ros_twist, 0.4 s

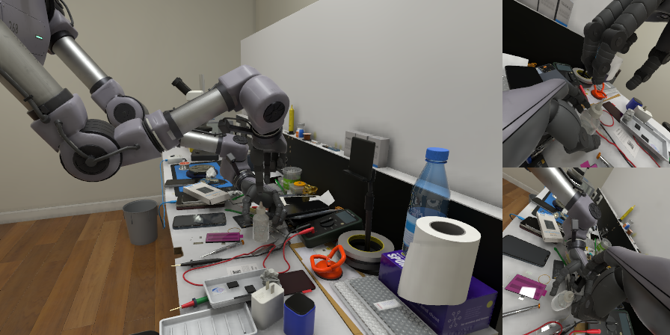R 534 -109 149, 0 0 -100, 41 91 0, 56, tips 15 11 124, 24 82 125, 5 82 125, -11 40 66, -27 37 60. L 535 -106 52, -37 -78 -50, -91 42 0, 52, tips 15 -14 124, 24 -80 125, 5 -80 125, -11 -40 67, -27 -38 60. Base. Camera 319 -733 378, 28 92 -28, 96 -29 -1

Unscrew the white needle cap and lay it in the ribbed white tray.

right_twist: {linear: {x: 0.000, y: 0.000, z: 0.000}, angular: {x: 0.00, y: 0.00, z: 0.00}}
right_gripper: {position: 0.056}
right_thumb: {thumb_x: 0.000, thumb_y: 0.000, thumb_z: 0.000}
right_index: {index_x: 0.000, index_y: 0.000, index_z: 0.000}
right_middle: {middle_x: 0.000, middle_y: 0.000, middle_z: 0.000}
right_ring: {ring_x: 0.000, ring_y: 0.000, ring_z: 0.000}
right_little: {little_x: 0.000, little_y: 0.000, little_z: 0.000}
left_twist: {linear: {x: -0.002, y: -0.002, z: -0.003}, angular: {x: 0.00, y: 0.00, z: 0.00}}
left_gripper: {position: 0.042}
left_thumb: {thumb_x: 0.000, thumb_y: -0.011, thumb_z: 0.000}
left_index: {index_x: 0.000, index_y: 0.014, index_z: 0.000}
left_middle: {middle_x: 0.000, middle_y: 0.014, middle_z: 0.001}
left_ring: {ring_x: 0.000, ring_y: 0.000, ring_z: 0.000}
left_little: {little_x: 0.000, little_y: 0.000, little_z: 0.000}
cmd_vel: {linear: {x: 0.000, y: 0.000}, angular: {z: 0.000}}
